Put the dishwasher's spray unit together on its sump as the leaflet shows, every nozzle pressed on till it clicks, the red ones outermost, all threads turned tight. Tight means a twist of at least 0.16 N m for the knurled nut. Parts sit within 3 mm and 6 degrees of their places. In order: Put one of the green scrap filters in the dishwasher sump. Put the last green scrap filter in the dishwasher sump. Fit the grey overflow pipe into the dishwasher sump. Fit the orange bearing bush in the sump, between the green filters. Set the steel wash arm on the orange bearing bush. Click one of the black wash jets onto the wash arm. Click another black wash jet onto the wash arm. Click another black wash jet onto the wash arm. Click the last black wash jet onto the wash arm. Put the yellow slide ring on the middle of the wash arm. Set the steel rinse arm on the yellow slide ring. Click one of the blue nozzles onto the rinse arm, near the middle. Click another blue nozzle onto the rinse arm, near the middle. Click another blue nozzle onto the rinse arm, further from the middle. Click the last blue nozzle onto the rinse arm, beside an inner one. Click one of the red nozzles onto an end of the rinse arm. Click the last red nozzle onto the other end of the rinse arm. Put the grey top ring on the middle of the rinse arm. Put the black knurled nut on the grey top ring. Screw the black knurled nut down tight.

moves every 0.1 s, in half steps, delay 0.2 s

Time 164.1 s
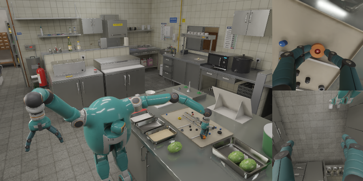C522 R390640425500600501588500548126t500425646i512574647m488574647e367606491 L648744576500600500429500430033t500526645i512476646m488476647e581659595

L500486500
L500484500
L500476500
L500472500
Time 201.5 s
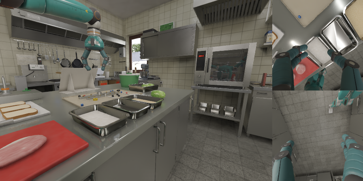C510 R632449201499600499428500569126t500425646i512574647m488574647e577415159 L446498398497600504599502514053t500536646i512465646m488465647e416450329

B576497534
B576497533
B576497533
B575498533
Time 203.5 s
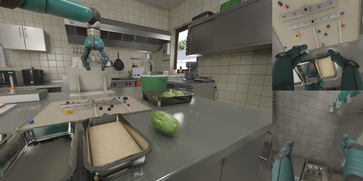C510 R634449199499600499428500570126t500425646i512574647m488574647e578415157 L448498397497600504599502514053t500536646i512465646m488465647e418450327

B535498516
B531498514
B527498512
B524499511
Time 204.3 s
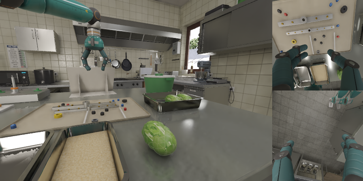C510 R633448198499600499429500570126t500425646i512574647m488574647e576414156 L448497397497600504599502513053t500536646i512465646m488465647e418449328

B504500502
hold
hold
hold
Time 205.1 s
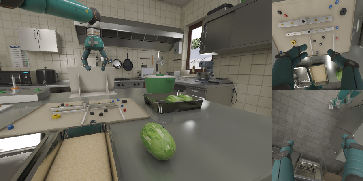C510 R626450197499600499430500571126t500425646i512574647m488574647e570417157 L444500399497600504599502512053t500536646i512465646m488465647e413452330

B521509497
B528512496
B523511497
hold
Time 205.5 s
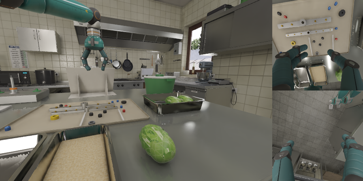C510 R633447195500600500429500570126t500425646i512574647m488574647e578414155 L449497395498600505599502513053t500536646i512465646m488465647e419449327

hold
hold
hold
hold
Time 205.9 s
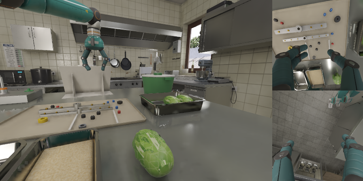C511 R630444190499600499429500570126t500425646i512574647m488574647e573411148 L446494390497600504599502513053t500536646i512465646m488465647e415446320

hold
hold
hold
hold
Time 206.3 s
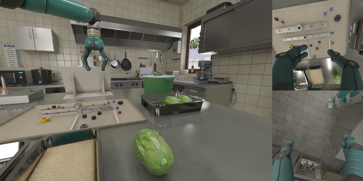C511 R631448194499600499430500571126t500425646i512574647m488574647e573414153 L449498396497600504599502512053t500536646i512465646m488465647e418449327

hold
L492494506500494500500
L482486508500484500500
R498498498 L474494510502474498500
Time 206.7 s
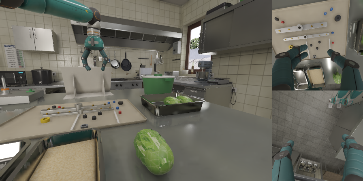C511 R631447194499600499430500571126t500425646i512574647m488574647e574414153 L449497397497600504599502512053t500536646i512465646m488465647e418449328

L472512512502468498500
L468524514502466498500
L470528514502464498500
L472530512502464498500
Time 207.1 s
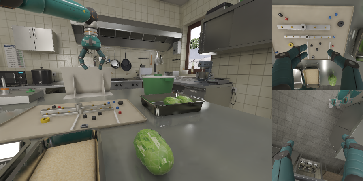C511 R630447194499600499430500571126t500425646i512574647m488574647e574414153 L444497399498600505596501529053t500536646i512465646m488465647e417449328

L474530512502464498500
L474530510502464498500
L474530510502464498500
L474530510502464498500
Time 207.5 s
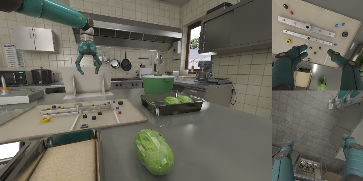C511 R630447194499600499430500571126t500425646i512574647m488574647e574414153 L438503401498600506585499553053t500536646i512465646m488465647e416451328

L474532510502464498500
L476532510502464498500
L476532510502464498500
L478534510502464496500
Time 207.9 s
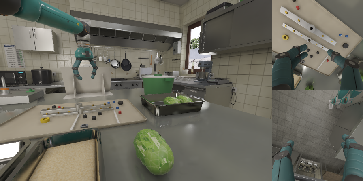C511 R630447194499600499430500571126t500425646i512574647m488574647e574414153 L432509403497600506567497574053t500536646i512465646m488465647e415453328

L478534510504464496500
L478534508502464498500
L476534506502464498500
L478534508502464496500
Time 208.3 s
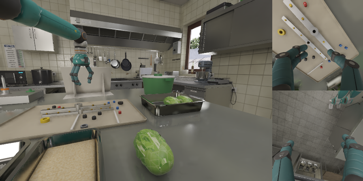C511 R630447194499600499430500571126t500425646i512574647m488574647e574414153 L427517406498600508544494589053t500536646i512465646m488465647e414456328

L478534508502464496500
L480536508502464496500
L480536506502464498500
L482536506502464498500
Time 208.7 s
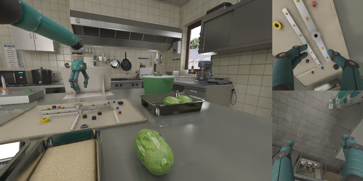C511 R630447194499600499430500571126t500425646i512574647m488574647e574414153 L422524407498600508518492598053t500536646i512465646m488465647e414458329

L482536506502464496500
L484538506502464496500
L486538504502466496500
L490536504502474498500e508512508
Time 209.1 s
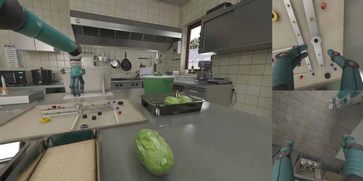C511 R630447194499600499430500571126t500425646i512574647m488574647e574414153 L418532409498600510491490599053t500536646i512465646m488465647e414462330

L492532502500482498500e510510506
L496520502
L498506500500498500500
hold
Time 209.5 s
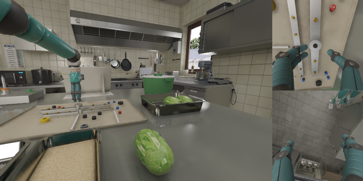C511 R630447194499600499430500571126t500425646i512574647m488574647e574414153 L416539409498599510471490595053t500536646i512465646m488465647e416465331

hold
L502514496
L502528492500502500500
L500538494
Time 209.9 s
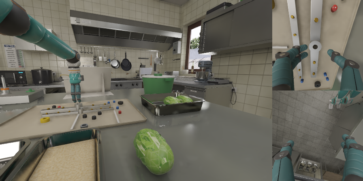C511 R630447194499600499430500571126t500425646i512574647m488574647e574414153 L415540410498599510470490595053t500536646i512465646m488465647e416465331

L498540496
L500532500
L500520500
hold
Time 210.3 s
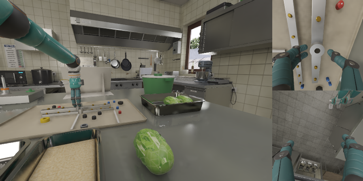C511 R630447194499600499430500571126t500425646i512574647m488574647e574414153 L415547408498599510471490595053t500536646i512465646m488465647e416467331

hold
hold
Lt500494499i500505500m500505500
hold
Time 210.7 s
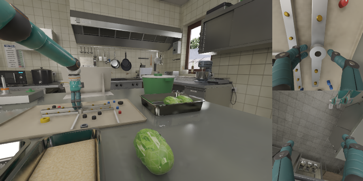C511 R630447194499600499430500571126t500425646i512574647m488574647e574414153 L415550408498599510471490595053t500536646i512465646m488465647e416468331

Lm500505500
Lt500495500i500505500m500505500
Lt500496500i500505500m500505500
Lt500496500m500505500
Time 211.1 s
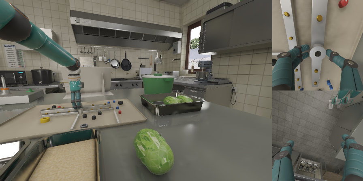C511 R630447194499600499430500571126t500425646i512574647m488574647e574414153 L415550408498599510471490595044t500530645i512469646m488470647e416468331

Lt500501500i500505500m500505500
Li500504500m500505500
Li500505500m500501500
Lt500495499i500502499m500503499
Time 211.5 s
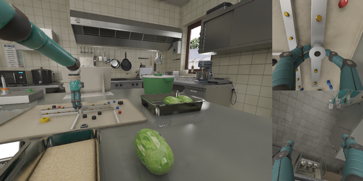C511 R630447194499600499430500571126t500425646i512574647m488574647e574414153 L415550408498599510471490595037t500528645i512474646m488474647e416468331

Lt500488497i500506498m500507498
Lt500482495i500511496m500512496
Lt500482494i500512496m500513496
Lt500483495i500513496m500514496
hold
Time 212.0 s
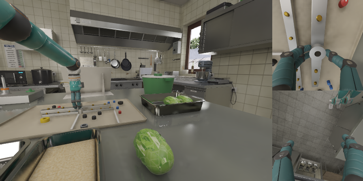C511 R630447194499600499430500571126t500425646i512574647m488574647e574414153 L415550408498599510471490595034t500527645i512476646m488476646e416468331

hold
L500496500
L500486500
L500468500
L500450500
L500432498
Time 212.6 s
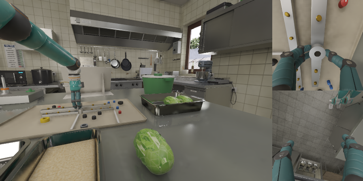C511 R630447194499600499430500571126t500425646i512574647m488574647e574414153 L415549408498599510471490595032t500526645i512476646m488477646e416468331

L500416498
L500406496
L500404494
L500406494
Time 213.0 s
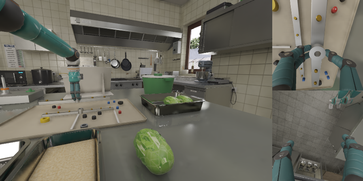C511 R630447194499600499430500571126t500425646i512574647m488574647e574414153 L416535408498599510471490595032t500526645i512476646m488477646e413462329

L500406494
L500408494
L500408494
L502408494
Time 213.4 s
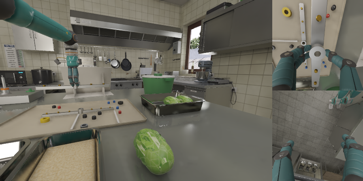C511 R630447194499600499430500571126t500425646i512574647m488574647e574414153 L416515407498599510471490595032t500526645i512476646m488477646e411455327

L502408494
L502428496
L502464498
hold
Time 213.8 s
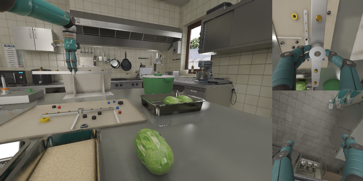C511 R630447194499600499430500571126t500425646i512574647m488574647e574414153 L416495406498599510471490595032t500526645i512476646m488477646e414451327

hold
hold
hold
hold
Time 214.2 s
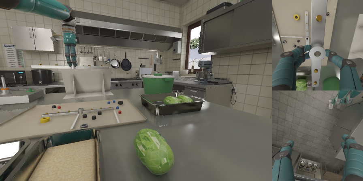C511 R630447194499600499430500571126t500425646i512574647m488574647e574414153 L416491406498599510471490595032t500526645i512476646m488477646e416449327

B498500499
B494500498
B490501497
B486501495
B482501493
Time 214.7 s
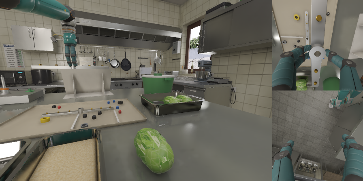C511 R630447194499600499430500571126t500425646i512574647m488574647e573414153 L416491406498600510471490595032t500526645i512476646m488477646e415449327

B478501492
B474502491
B470502490
B466502488
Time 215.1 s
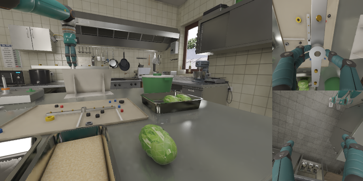C510 R631444194499600499429500571126t500425646i512574647m488574647e575410154 L415488404498599510470490595032t500526645i512476646m488477646e415446326

L498498498 B463503487
B459503485
B456503484
B453504483
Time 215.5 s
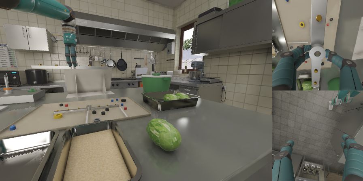C510 R628446192499600499430500571126t500425646i512574647m488574647e573413153 L413490403498599510470490595032t500526645i512476646m488477646e414449326

B450504482
B447504481
B444504480
B441505479
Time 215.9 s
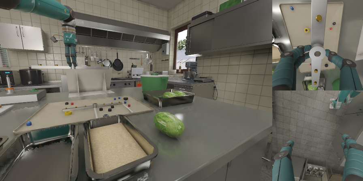C509 R626441188499600499432500573126t500425646i512574647m488574647e571408151 L417485405498599510473490596032t500526645i512476646m488477646e416444328

B438505478
B436505477
B434505477
B432505476
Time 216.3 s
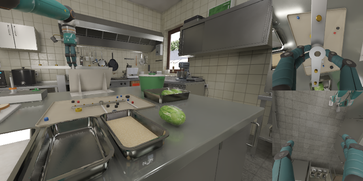C511 R631445190499600499430500571126t500425646i512574647m488574647e574411149 L416489402498599510471490595032t500526645i512476646m488477646e416447323

B430506475
B429506474
B428506474
B426506474
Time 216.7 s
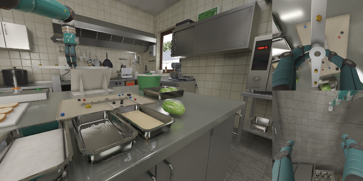C510 R624443192499600499430500572126t500425646i512574647m488574647e570409155 L410486404498599510471490595032t500526645i512476646m488477646e411445328

B425506473
B425506473
B425507473
B424507473
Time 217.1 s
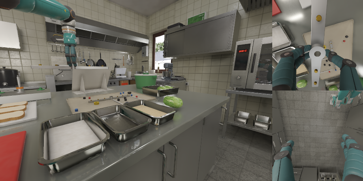C510 R630448195499600499429500571126t500425646i512574647m488574647e574414154 L415492405498599510470490595032t500526645i512476646m488477646e415450327

B423506473
B423506473
B425506473
B426506473
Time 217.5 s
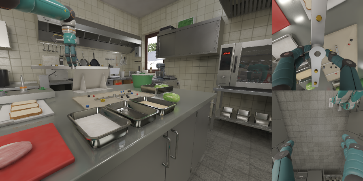C510 R627447191499600499430500572126t500425646i512574647m488574647e574414154 L414491404498600510471490595032t500526645i512476646m488477646e415450327

B426506474
B427506474
B428506474
B430506475
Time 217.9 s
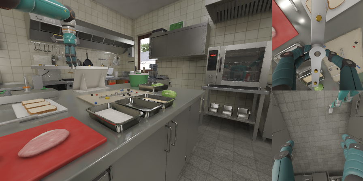C510 R629446194499600499430500571126t500425646i512574647m488574647e572412153 L414490406498599510470490595032t500526645i512476646m488477646e414448327

B432506476
B434506476
B436505477
B438505478
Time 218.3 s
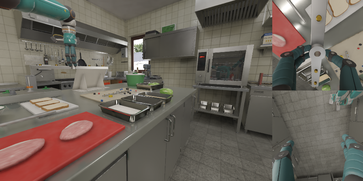C510 R627449191499600499430500571126t500425646i512574647m488574647e574416153 L412493402498599510470490595032t500526645i512476646m488477646e414452326

B440504479
B443504479
B446504480
B449504482
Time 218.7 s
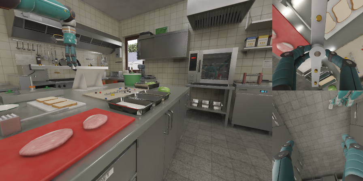C510 R626443193499600499430500572126t500425646i512574647m488574647e572410156 L413487406498599510471490595032t500526645i512476646m488477646e414446330

B452504483
B455504484
B458503485
B462502487
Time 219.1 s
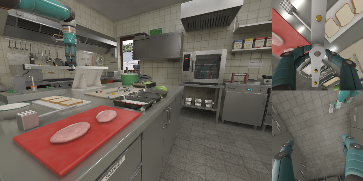C511 R630447193499600499430500571126t500425646i512574647m488574647e574414152 L415491404498599510470490595032t500526645i512476646m488477646e415450326

B466502488
B470502489
B473502490
B477502492
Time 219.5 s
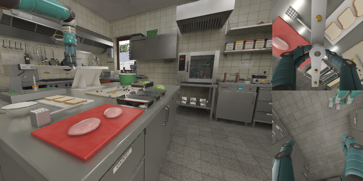C510 R629447196499600499430500571126t500425646i512574647m488574647e573414156 L414491408498599510470490595032t500526645i512476646m488477646e414450329

B481501494
B485501495
B490501496
B494500497
